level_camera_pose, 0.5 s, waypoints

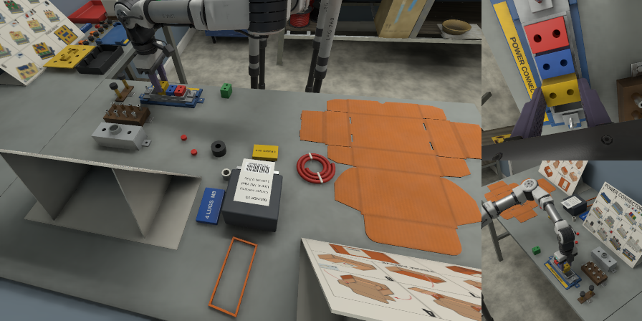R -305 463 674, 0 100 0, -20 0 -98, 39. Base. Camera 524, -6 81 59, 100 7 0
R424616418500600500480500402039 B500500500

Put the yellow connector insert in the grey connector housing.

R424619418500600500480500402029
